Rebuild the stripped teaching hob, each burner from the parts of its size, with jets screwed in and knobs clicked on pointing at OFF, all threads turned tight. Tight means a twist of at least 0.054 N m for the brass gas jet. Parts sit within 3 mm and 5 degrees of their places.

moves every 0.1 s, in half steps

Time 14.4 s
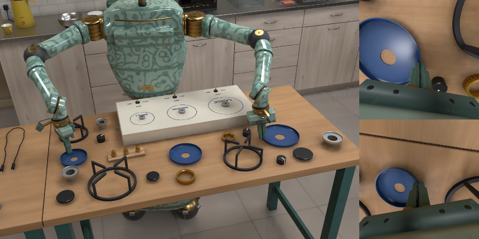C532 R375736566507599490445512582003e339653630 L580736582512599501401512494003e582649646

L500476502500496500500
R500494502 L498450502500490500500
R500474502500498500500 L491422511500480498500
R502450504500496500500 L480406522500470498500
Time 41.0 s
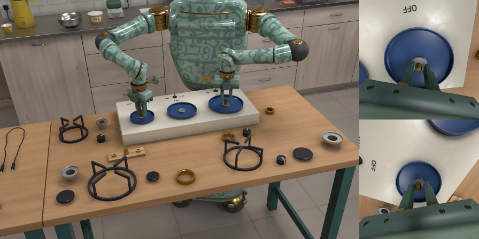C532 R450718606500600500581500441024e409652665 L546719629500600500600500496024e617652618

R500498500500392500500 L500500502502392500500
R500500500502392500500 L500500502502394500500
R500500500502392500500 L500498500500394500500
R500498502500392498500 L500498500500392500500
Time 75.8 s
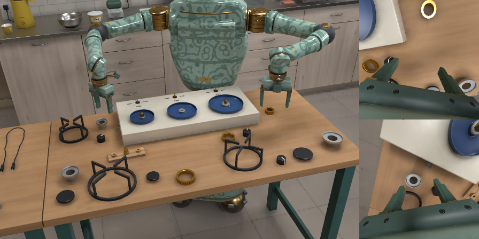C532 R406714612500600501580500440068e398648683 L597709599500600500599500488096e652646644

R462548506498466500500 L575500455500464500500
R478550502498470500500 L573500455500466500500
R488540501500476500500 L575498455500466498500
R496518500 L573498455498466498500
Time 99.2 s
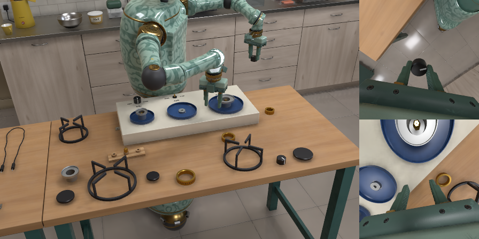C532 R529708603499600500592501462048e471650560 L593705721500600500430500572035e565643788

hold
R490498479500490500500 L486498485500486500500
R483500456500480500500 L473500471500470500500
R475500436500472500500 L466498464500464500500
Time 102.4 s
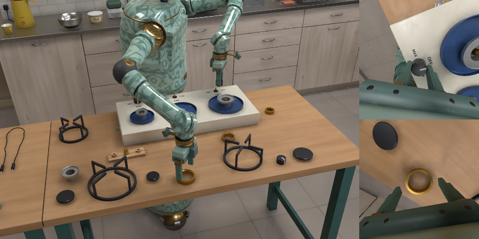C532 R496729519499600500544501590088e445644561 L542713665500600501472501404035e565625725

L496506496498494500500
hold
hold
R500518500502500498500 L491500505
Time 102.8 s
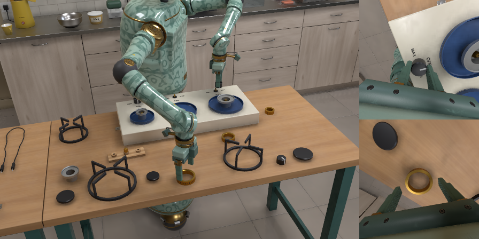C532 R496729520499600500544501590088e445644561 L541713665500600500474500403035e564625725

R500534498 L483502510500502500500
R500532500 L485506508
R500522500 L489512505
R500512502 L493516505
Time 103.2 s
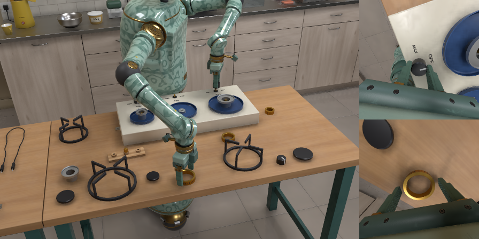C532 R496735519500600501544499590088e448646561 L538715666500600500473500404035e564625724

R498502500500500500472 L498518502
R498498500 L500516500
L500516502
L500516502
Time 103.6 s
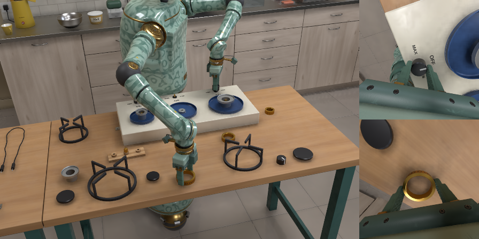C532 R496736519500600501544499590072e448646561 L538719666500600500473500404035e565628724

L500520502
L500522502
R502496500 L500526502
R502478500 L500528502
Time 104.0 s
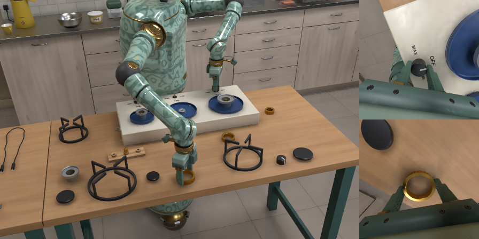C532 R496735519500600501544499590072e448646561 L538720666500600499473499404035e565629723

R502454500 L500522502
R500428498 L500512502
R500410498 L500504502
R502402500 L500498502
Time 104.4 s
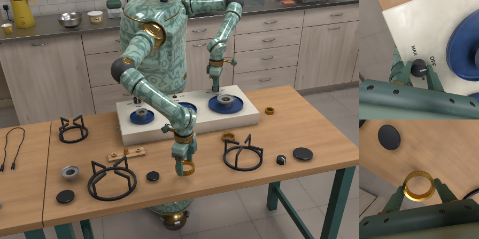C532 R496721519501600500544499590072e443642562 L538720666500600500473500404035e565629723

R500404500e477488507 L500494502e498498500
R498416500 Le503500506
R500436502
R500464502
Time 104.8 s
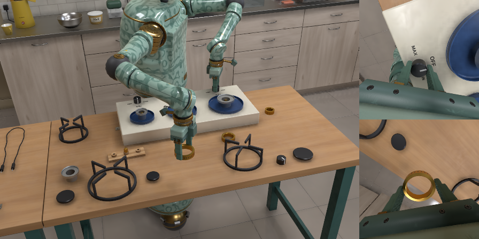C532 R496704519501600501544499590072e439639563 L538720666500600500473500404035e565630723

hold
hold
hold
L500498502
hold
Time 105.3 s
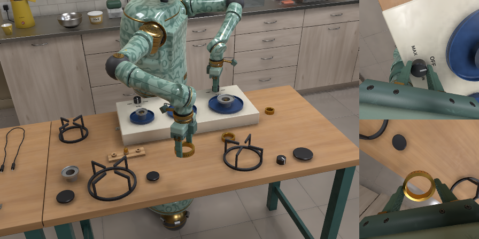C532 R496703519500600501544499590072e439639563 L538720666500600500473500404035e565630723

hold
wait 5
R500496504 L500500502500500500513
R508496521
R517498542
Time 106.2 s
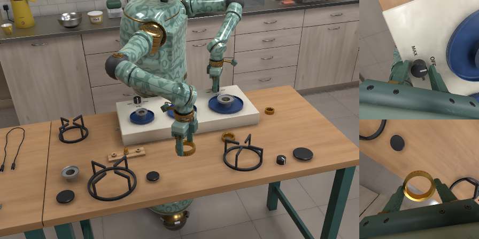C532 R498703522500600501544499590072e439639563 L538721666500600500473500404048e565630723

R528498565 L498498500
R534498583
R539496592
R541496596 L500496502
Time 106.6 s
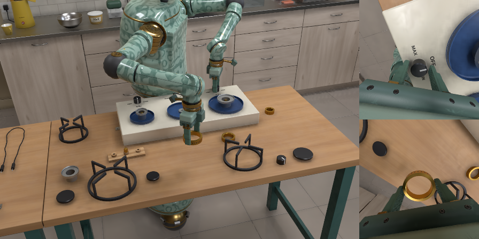C532 R505703539500600500544500590072e438638563 L538720666500600500473500404048e565630723

R541496598 L500476502
R539498598 L500452504
R541498598 L502430514
R541496596 L503424528502500500500
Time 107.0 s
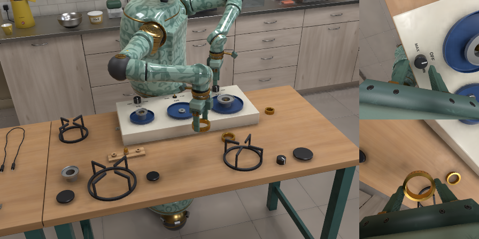C532 R515703560501600501544499590072e442639562 L538709668500600499473500404048e565623726

R541496596 L508436553
R541498596 L515456579
R541498596 L516480591
R541496596 L514500591
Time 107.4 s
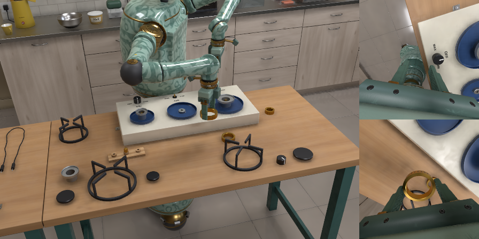C532 R524703581500600501544499590072e452644560 L541701684500600500473500404048e566614742

R541496594500500500500e578520497 L512512573
R539498594 L508518551
R541498594 L503514528
R539500596500498500500 L501506510
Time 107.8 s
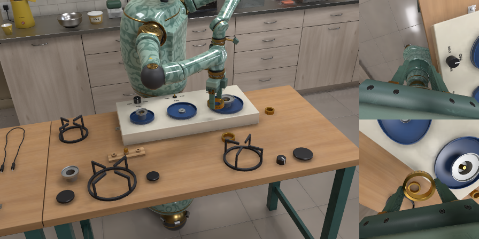C532 R533703601500600501544499590072e470649560 L543704694500600500473500404048e568615752

R541500594 L500500502
R541500596
R539504592
R536510587
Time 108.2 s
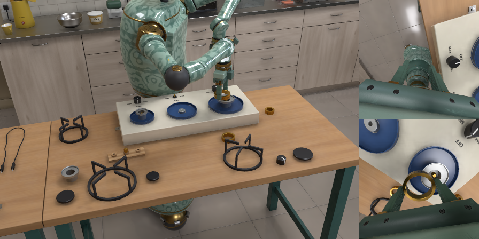C532 R542704622500600500544500590072e492654567 L543704694500600500473500404048e568615752

R528518567
R519524546
R509516523
hold
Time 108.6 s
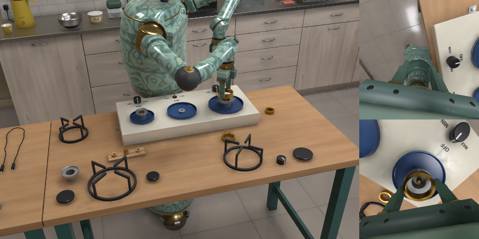C532 R545708630500600501544499590072e502658573 L543704694500600500473500404048e568615752

hold
hold
hold
R502506498
R504514496
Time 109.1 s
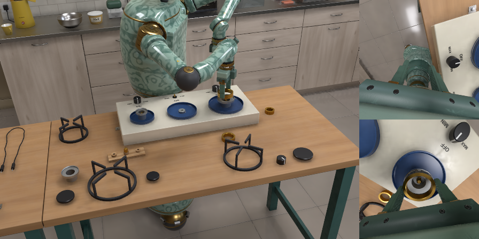C532 R545708630500600501544499590072e501659573 L543704694500600500473500404048e568615752

R504516498
R502514500
R500512500
R498510500
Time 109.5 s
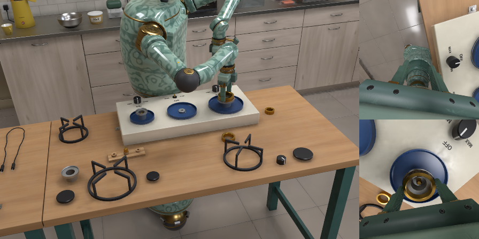C532 R546712629500600501544499590072e501660573 L543704694500600500473500404048e568615752

hold
R498500500498500500512
hold
R500500500
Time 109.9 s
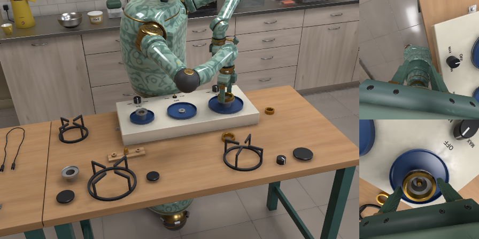C532 R546713629500600500544500590084e501661573 L543704694500600500473500404048e568615752

hold
R500496500
R500478502
R508460501500496500500
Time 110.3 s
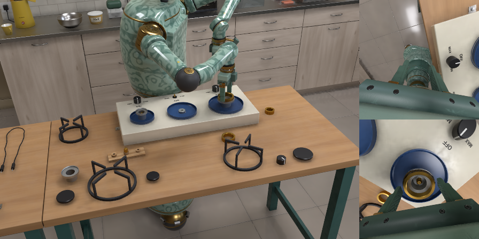C532 R546710629500600500543500590084e502660573 L543704694500600500473500404048e568615752

R539458504500484500500
R569468506500474500500
R589478508500470500500
R598488509500470500476
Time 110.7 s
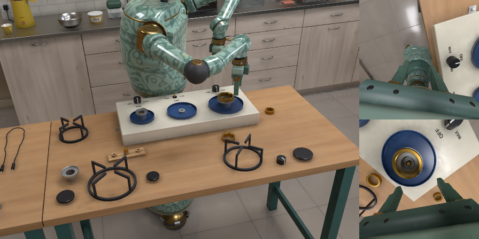C532 R562703631500600500525500597081e510654578 L543704694500600500473500404048e568615752

R600494511500470500500
R600500509500468498500
R600510509500466498500
R598524509500468498500
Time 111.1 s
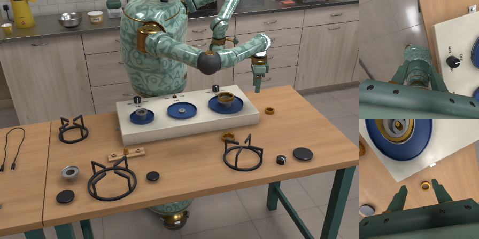C532 R583705632499600500502500600060e523650590 L543704694500600500473500404048e568615752

R587544508500468498500
R575560508500468498500
R555576506500470498500
R537586504500470498500
